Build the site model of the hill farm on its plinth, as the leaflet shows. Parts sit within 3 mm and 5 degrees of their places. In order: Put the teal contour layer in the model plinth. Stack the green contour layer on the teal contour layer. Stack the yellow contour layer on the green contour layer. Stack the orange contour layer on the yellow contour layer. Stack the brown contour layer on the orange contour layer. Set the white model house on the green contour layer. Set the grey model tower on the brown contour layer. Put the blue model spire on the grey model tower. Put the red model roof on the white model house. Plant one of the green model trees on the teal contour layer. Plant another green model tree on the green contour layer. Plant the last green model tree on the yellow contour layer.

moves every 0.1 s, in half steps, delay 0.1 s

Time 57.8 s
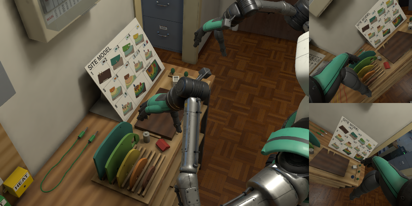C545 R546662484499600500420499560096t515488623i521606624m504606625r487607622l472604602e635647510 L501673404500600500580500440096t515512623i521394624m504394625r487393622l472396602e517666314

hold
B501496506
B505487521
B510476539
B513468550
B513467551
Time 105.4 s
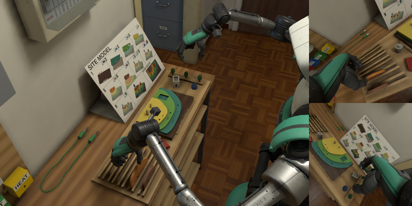C545 R533690509500600500400500510060t515509624i524584626m506585625r490540566l478539560e631674532 L473716400514599494590485459039t515481624i521427625m504426625r488426622l472423609e533682322

Li501513497r499513497l500512499
Li500513496m501513495r501512496l501512498
Li499512495m501512494r501512495l502511497
Li499512495m500511494r502512494l503510497
Li499512494m500511493r501511494l504510496
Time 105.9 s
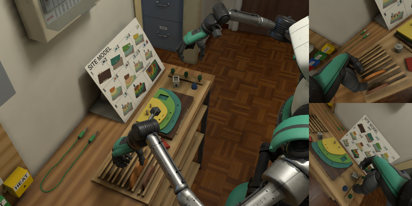C545 R533690509500600500400500510060t515509624i524584626m506585625r490540566l478539560e631674532 L473716400514599494590485459031t513493624i521447620m505446619r488446617l473444607e533682322

Li499511493m500510492r502510494l504509496
Li499511493m501510492r501509495l504509495
Li499508494m500507494l503507495
Li499505495l502505496
Li500503496l502503496
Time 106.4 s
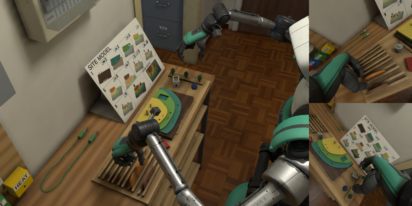C545 R533690509500600500400500510060t515509624i524584626m506585625r490540566l478539560e631674532 L473716400514599494590485459016t513493624i520463610m505460608r489460609l478457600e533682322

L500502500l502502497
L500514500500502502500t500501500l501502497
L500528502500504502500l502502497
L500536502l503500498
L500538500e502504496
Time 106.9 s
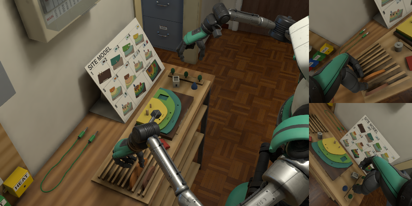C545 R533690509500600500400500510060t515509624i524584626m506585625r490540566l478539560e631674532 L473720401513599494589486458015t513493624i520465607m505461608r489460609l478463594e533683322

L502532498
L502522498500500502500
L504512498
hold
hold
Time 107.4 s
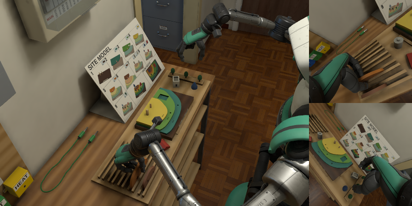C545 R533690509500600500400500510060t515509624i524584626m506585625r490540566l478539560e631675532 L473727401512599494589487457015t513493624i520465607m505461608r489460609l478462594e534684321

hold
Lt502481501
Lt502480501
Lt502480500
Lt502479498
Lt502477496i499502498
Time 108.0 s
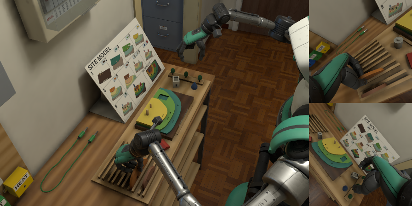C545 R533690509500600500400500510060t515509624i524584626m506585625r490540566l478539560e631675532 L474726400512599494590487457003t515480626i520463609m505461608r489460609l478462594e534684321

Li499505496
Li498507494m501502499
L498502500i498508494m501503498
Lm501504497
hold
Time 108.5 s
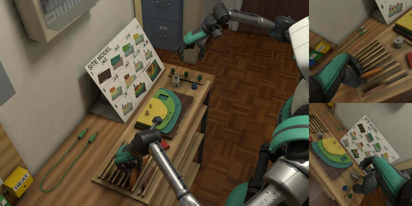C545 R533690509500600500400500510060t515509624i524584626m506585625r490540566l478539560e631675532 L474726401512599494590486458003t514478626i520461609m505460608r489460609l478462594e534684321

hold
L500474500
L500448504500500502500
L505440518505500512500
L512450533511500525500i500504497m500501499
L514460541514498533500i500507495m499502498
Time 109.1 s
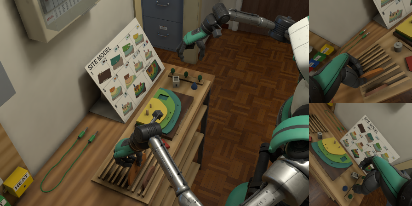C545 R532690509500600500400500510060t515509624i524584626m506585625r490540566l478539560e631675532 L474718402509600495590490457003t514479626i520462610m505460608r489460609l478462594e533683321

L515472547514498535500i500509493m499503497
L515482549516498535500i501509492m499505496r500500499
L515484551516498535500m500506496
L517486553516500533500i500509492m501506495r501501498
L517488553516500535500
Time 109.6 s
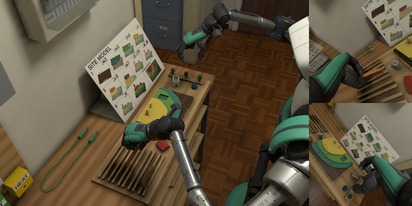C545 R533690509500600500400500510060t515509624i524584626m506585625r490540566l478539560e631675532 L476711415477597509588524460002t515478626i520462609m505460608r489460608l478462594e535685320

L515492555516500535500
L515496557516500535500e498532528
L517498557516500535500
L517498557516500535500
L515498559516500535500
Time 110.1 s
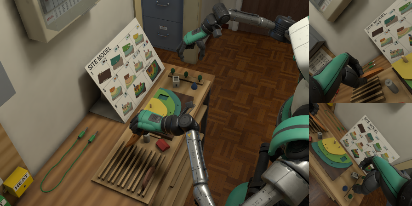C545 R533690509500600500400500510060t515509624i524584626m506585625r490540566l478539560e631674532 L479708431448583522575556466002t515479626i520462609m505461607r490460607l478462594e534694327

L515500559518500535500
L517502559518500535500
L521504559516500537500e511542551
L527508560516500537500e511538553
L531512560516500535500
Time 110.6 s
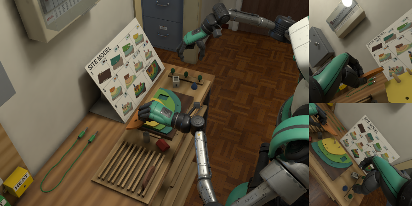C545 R533690509500600500400500510060t515509624i524584626m506585625r490540566l478539560e631674532 L483708447425558533553582477002t515479626i520462609m505461607r490460607l478462594e537706340

L535516558516500535500
L537520558516502535500
L537520554514502533500
L532518546513500527500
L522520529509500519500
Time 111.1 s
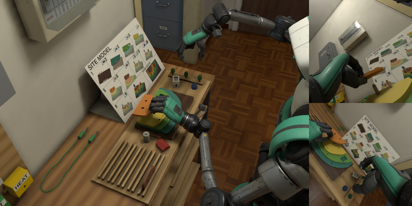C545 R533690510500600500400500510060t515509624i524584626m506585625r490540566l478539560e631674532 L491711463412526540525596490002t515479626i520462609m505461607r490460607l478462594e541716356

L511524513505502510500
L504516504
L500504500500500500500
hold
hold
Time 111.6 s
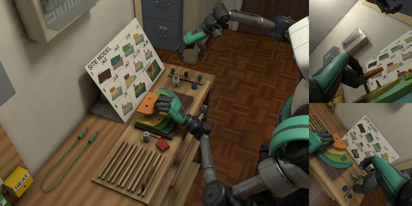C545 R533690509500600500400500510060t515509624i524584626m506585625r490540566l478539560e631674532 L494715467410517541516599495002t515479626i520462609m505461607r490460607l478462594e544718362

L500500500
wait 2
L502504498500502500500
L502510496498504498500
L500510496
L500508496496502496500e494494492
